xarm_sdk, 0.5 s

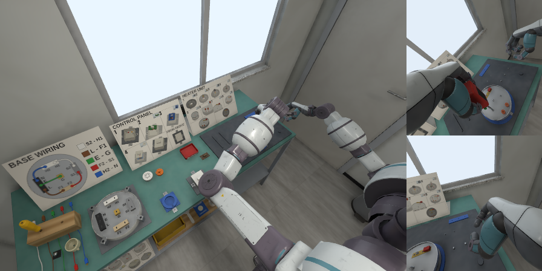R 643 -556 136, 34 54 -77, 85 -53 0, 6, tips 24 40 133, 27 77 135, 9 55 93. L 634 -295 236, -1 -1 -100, -86 51 0, 36, tips 22 -29 153, 30 -85 155, 6 -85 154. Base. Camera 238 438 1034, 49 -39 -78, -58 -81 3
right.set_servo_cartesian([643.3, -556.5, 135.7, -179.9, -39.6, 57.7])
right.set_gripper_position(41)
right.move_thumb(24.1, 39.6, 133.4)
right.move_index(26.7, 76.9, 135.2)
right.move_middle(8.9, 54.7, 92.6)
left.set_servo_cartesian([633.9, -295.5, 236.0, 180.0, -0.7, -120.7])
left.set_gripper_position(257)
left.move_thumb(21.6, -28.7, 153.3)
left.move_index(30.2, -84.9, 154.6)
left.move_middle(5.9, -85.3, 154.4)
base.move(0.0, 0.0, 0.0)

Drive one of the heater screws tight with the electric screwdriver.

right.set_servo_cartesian([643.2, -556.4, 136.1, -180.0, -39.6, 57.8])
right.move_thumb(24.0, 39.0, 133.3)
right.move_index(26.8, 77.5, 135.1)
right.move_middle(8.9, 54.8, 92.6)
left.set_servo_cartesian([634.5, -294.5, 227.8, 180.0, -0.7, -120.7])
left.set_gripper_position(150)
left.move_thumb(24.0, -55.8, 146.3)
left.move_index(29.7, -66.2, 149.5)
left.move_middle(6.0, -75.8, 151.3)
